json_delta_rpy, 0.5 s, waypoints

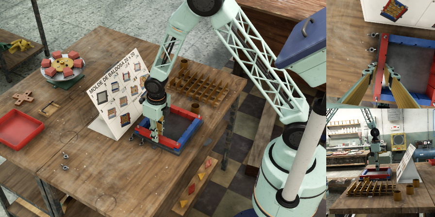R 638 121 57, 0 0 -100, 1 -100 0, 25. Base. Camera -55 1171 1403, 39 -62 -68, -85 -53 0

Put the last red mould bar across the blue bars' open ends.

{"arm": {"position": {"x": 0.5, "y": -0.5, "z": -2.2}, "rotation": {"roll": -0.4, "pitch": 0.1, "yaw": -0.1}, "grip": 0.06}, "base": {"forward": 0.0, "left": 0.1, "turn_left": 0.0}}
